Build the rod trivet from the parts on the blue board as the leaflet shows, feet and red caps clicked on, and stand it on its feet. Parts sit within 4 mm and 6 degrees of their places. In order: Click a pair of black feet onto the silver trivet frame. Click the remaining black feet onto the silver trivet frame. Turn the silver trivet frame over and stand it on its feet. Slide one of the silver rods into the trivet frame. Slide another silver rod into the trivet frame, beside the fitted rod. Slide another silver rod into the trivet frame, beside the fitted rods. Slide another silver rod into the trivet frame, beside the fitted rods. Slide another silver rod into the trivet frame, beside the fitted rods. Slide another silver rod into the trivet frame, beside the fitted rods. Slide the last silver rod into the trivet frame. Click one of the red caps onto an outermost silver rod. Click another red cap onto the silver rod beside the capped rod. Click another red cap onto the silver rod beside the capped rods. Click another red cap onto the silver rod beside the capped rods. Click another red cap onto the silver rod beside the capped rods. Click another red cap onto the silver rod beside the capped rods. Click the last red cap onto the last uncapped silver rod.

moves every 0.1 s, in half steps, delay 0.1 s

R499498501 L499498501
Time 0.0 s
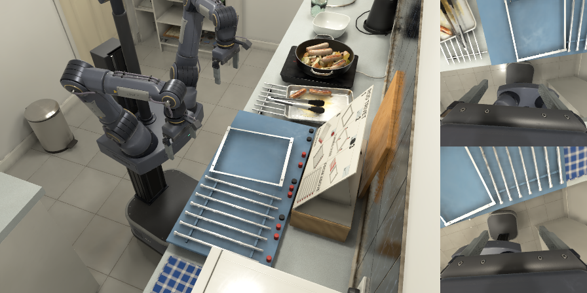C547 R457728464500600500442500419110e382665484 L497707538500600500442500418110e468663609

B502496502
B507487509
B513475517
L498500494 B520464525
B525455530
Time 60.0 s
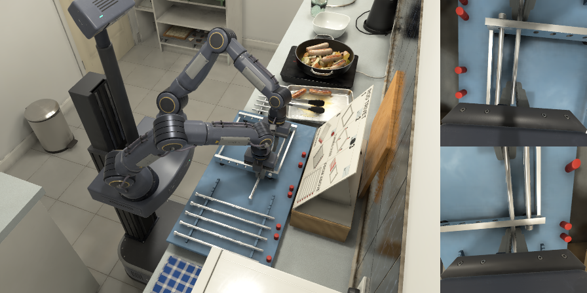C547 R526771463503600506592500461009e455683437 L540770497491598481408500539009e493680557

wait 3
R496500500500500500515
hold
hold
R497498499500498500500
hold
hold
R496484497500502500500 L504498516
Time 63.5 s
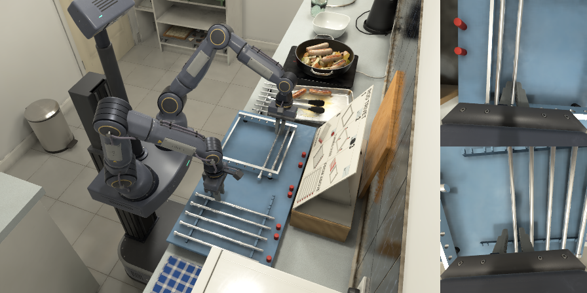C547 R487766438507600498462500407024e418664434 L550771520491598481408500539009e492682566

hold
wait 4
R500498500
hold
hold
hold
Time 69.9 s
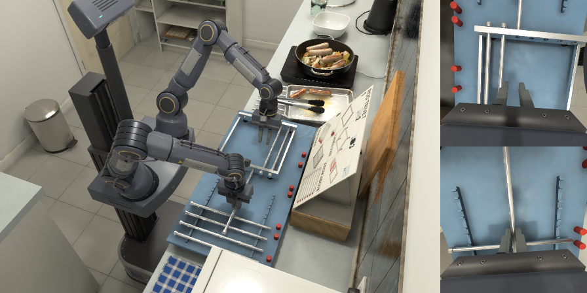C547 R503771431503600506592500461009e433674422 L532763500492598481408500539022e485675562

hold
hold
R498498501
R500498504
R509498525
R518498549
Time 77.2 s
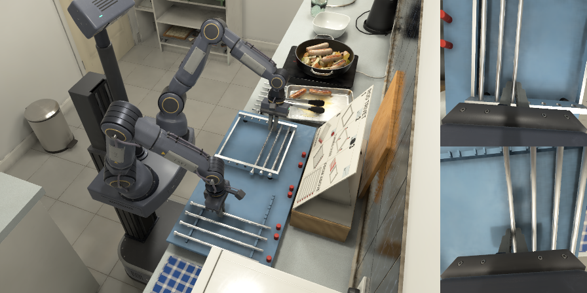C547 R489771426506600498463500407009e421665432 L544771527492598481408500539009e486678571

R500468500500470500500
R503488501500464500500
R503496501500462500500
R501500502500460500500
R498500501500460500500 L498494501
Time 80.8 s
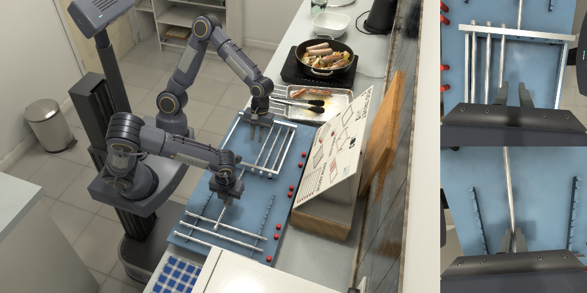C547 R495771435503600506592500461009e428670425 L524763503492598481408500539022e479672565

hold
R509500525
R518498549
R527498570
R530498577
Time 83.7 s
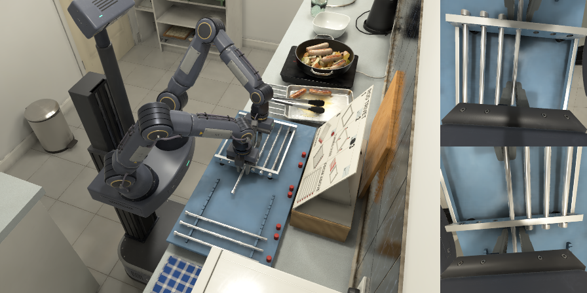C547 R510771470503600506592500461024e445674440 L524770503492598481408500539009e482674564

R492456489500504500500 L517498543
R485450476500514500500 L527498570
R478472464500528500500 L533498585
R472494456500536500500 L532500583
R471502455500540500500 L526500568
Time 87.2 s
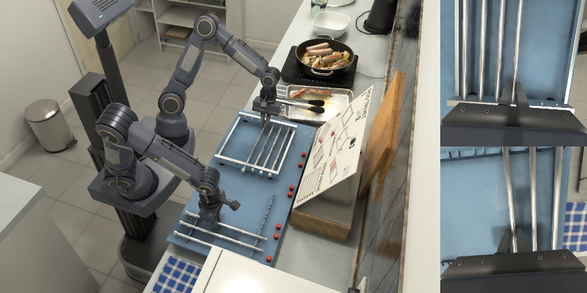C547 R484775416507600497462500408009e421666430 L535771529492598481408500539009e480674573

hold
hold
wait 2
R498468501500498500500 L502498512
R498442501500496500500 L507498521500500500513
R498444505502484499500 L505498518
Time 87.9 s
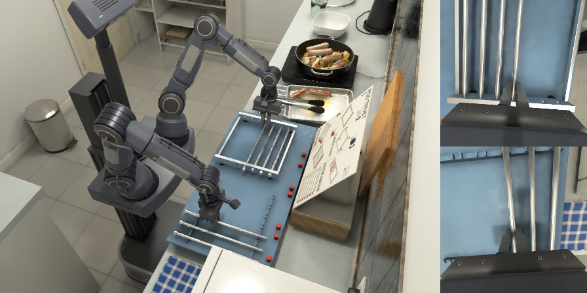C547 R484769416507600497463500407009e418665430 L536770532492598481408500539009e479675573

R499468510500470500500
R500488512500462500500 L498500501
R500496512500460500500
R498500513500460500500
R498500513500462500500 L498494501
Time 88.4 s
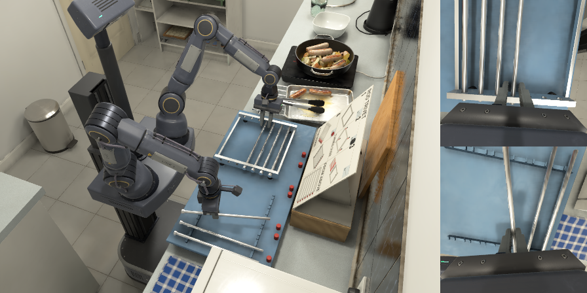C547 R485765419507600500498500400009e415665429 L536771532492598481408500539022e480675573

R498500513500462500500 L497474499
R496500514500462500500 L494454494
R496500514500460500500 L476456472
R497500511502462499500 L455470447
R497502511502460499500 L443486429
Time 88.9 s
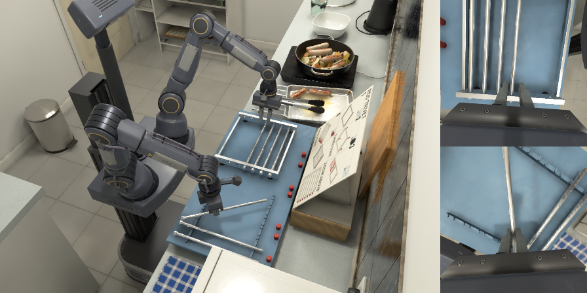C547 R484766422506600502530500404009e414665428 L532763527492598481408500539022e475672573

R498502513499460498500 L439496422
R498500513499462498500 L441500425
R498498513500462500500 L445500432
R498500513500462500500 L455502447
R498500513500462500500 L469502464
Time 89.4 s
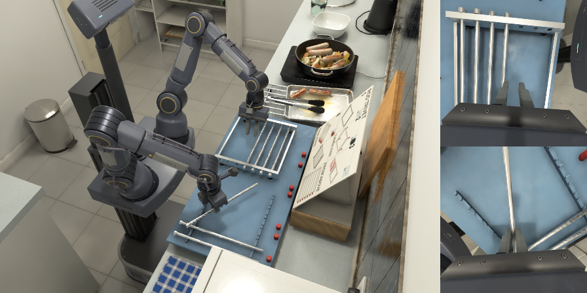C547 R484766425506600504561500421009e415666427 L518763509492598481408500539022e473670569

R496500514500460500500 L483500482
R498500513500460500500
R498500513500462500500
R498500513500462500500
R498504517500464500500
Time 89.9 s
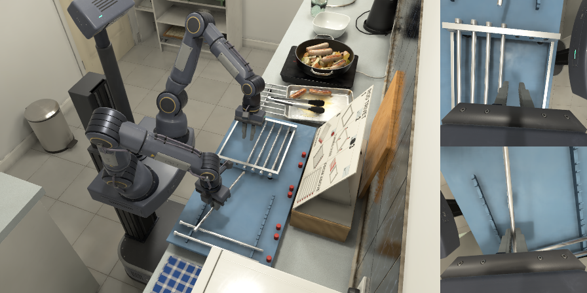C547 R484767428503600506585500447009e415666426 L516763506492598481408500539022e473670568

R501510522500468500500
R505516527502482499500
R508520527502494499500
R506512519
hold
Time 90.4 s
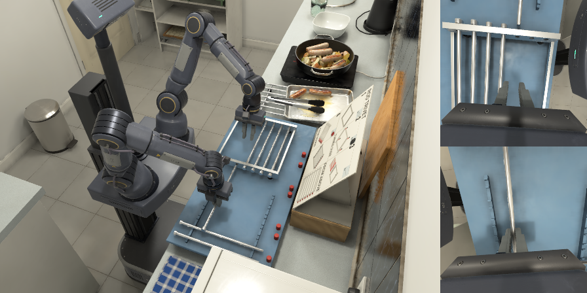C547 R486771434503600507592500461009e420667426 L516763506492598481408500539022e473670568

L497498499
hold
R498498501
R501498506502498499500
R502496512504498498500
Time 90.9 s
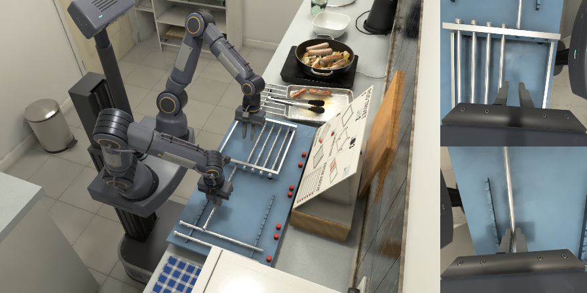C547 R486771435503600507592500461009e420667426 L516763506492598481408500539022e473670568

R502496512504500498500
R502498512
R504498511
R503498510
R501498506
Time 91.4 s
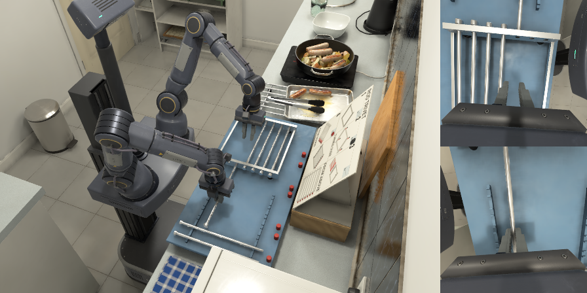C547 R487770438504600509592500461009e421667427 L516763506492598481408500539022e473670568

hold
hold
hold
R508498523
R518498549e526500522
R527498570
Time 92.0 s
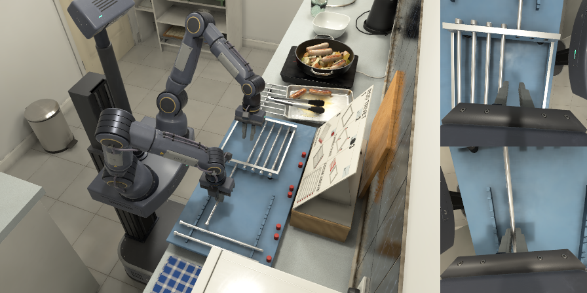C547 R489770441504600509592500461009e423667429 L516763506492598481408500539022e473670568

R531498579
R533498582
R533498582 L498502501
R531498581 L498514501
R530498575 L498528501
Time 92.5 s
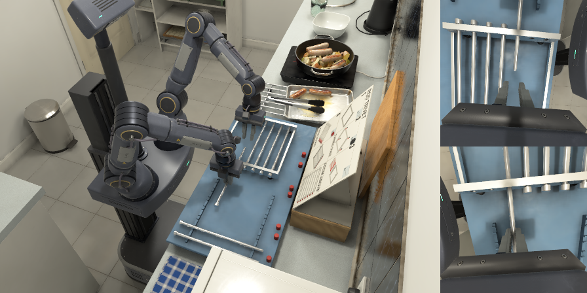C547 R497770461503600509592500461009e434669437 L517763506492598481408500539022e474670568

R526498564 L497534499
R518498545 L497530499
R508498523 L496518500
R499498507 L498506501
R497498499
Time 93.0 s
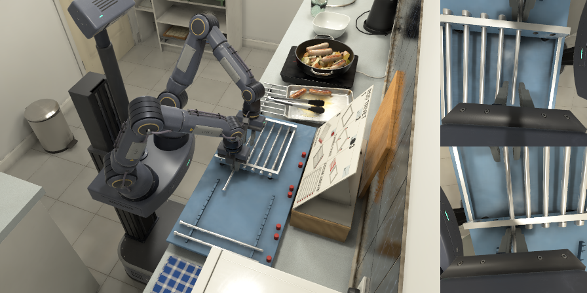C547 R502770474503600509592500461009e439670442 L516770507492598481408500539022e477671567

L497498499500500500478
hold
hold
hold
hold
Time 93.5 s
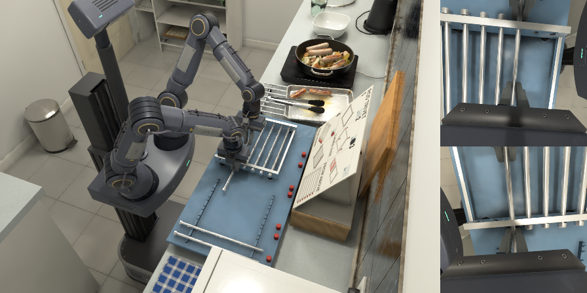C547 R502770474504600509592500461009e439670442 L516770507491598481408500539009e477671567

hold
hold
hold
R497498499500500500515
hold
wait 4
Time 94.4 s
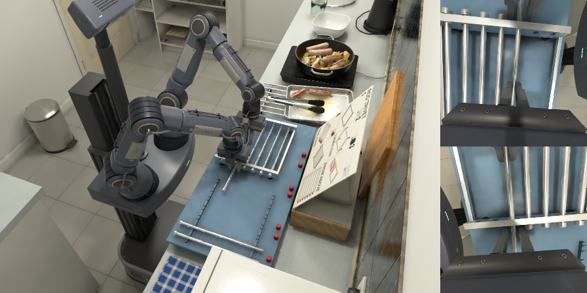C547 R502770473504600509592500461024e439670442 L516770507492598481408500539009e477671567

R495484496 L504498516
R493458488500504500500 L517498543
R487452473500514500500 L527498570
R479472457500528500500 L534498587
R475494445500536500500 L531500581
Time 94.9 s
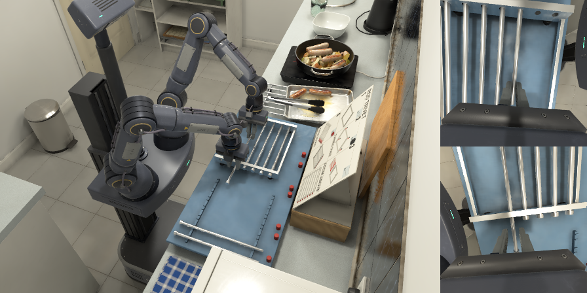C547 R500763468505600508588500452024e432668439 L522770519492598481408500539009e474671571

R475502441498540501500 L526500568
R474502444498540501500 L517498543
R474502444500540500500 L506498519
R473502442500540500500
R472502440501542502500
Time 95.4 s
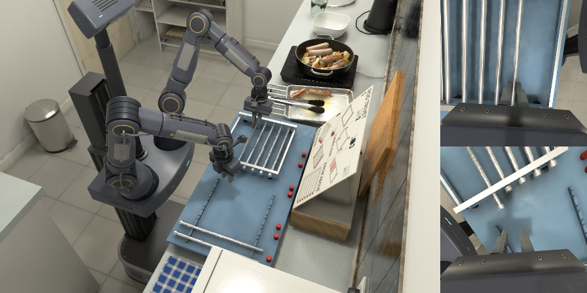C547 R494764453507600506564500424024e424665435 L526771530492598481408500539009e473671574

R475502441499540503500
R476502443498540501500
R474502444498540501500
R473502442500540500500
R473502442500540500500
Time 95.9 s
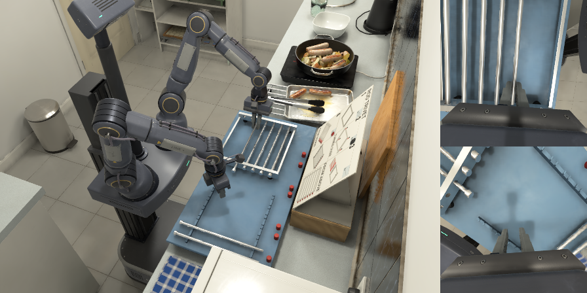C547 R488765438508600503532501405024e417664433 L526771529492598481408500539009e473671574

R473502442498540501500
R473502442498540501500
R475502441500540500500
R473502442500540500500
R474502444500540500500
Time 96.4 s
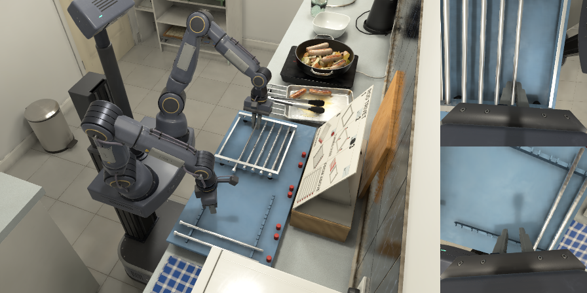C547 R481765422508600500496501400024e411664430 L526771529492598481408500539009e473671574

R474502444498540501500
R474502444498540501500
R475502450498536501500
R482500462500526500500
R489500479500514500500
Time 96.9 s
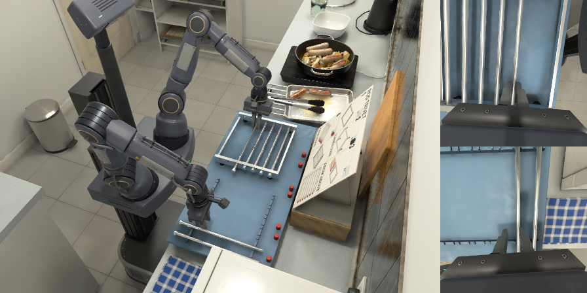C547 R475766409507600497464500407024e408664429 L526770529492598481408500539009e473671574

R492500490
hold
R498498501500500500500
hold
R510508497 L499498503
R528526489 L502498508
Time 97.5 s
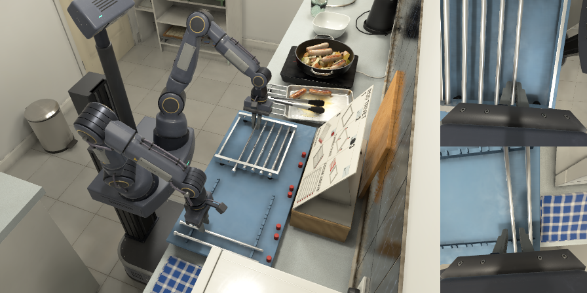C547 R475766408507600497462500408024e409664429 L526770529492598481408500539009e473671574

R534538486 L504498511
R521540493500498500500 L504498511
R506528499500498500476e531506503 L501498511
R498512501 L501498511
L501498511
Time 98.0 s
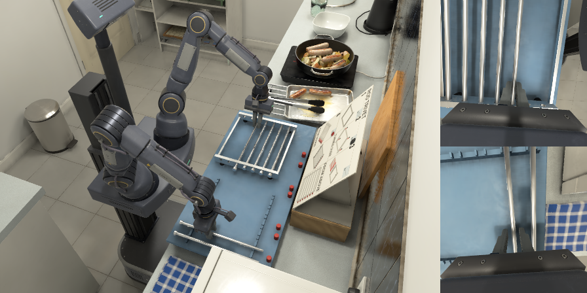C547 R480775406506600498463500407024e420666429 L527770532492598481408500539009e473671574

hold
hold
hold
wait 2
R498470501 L501498511
R497444504500496500500 L507498521499500498513
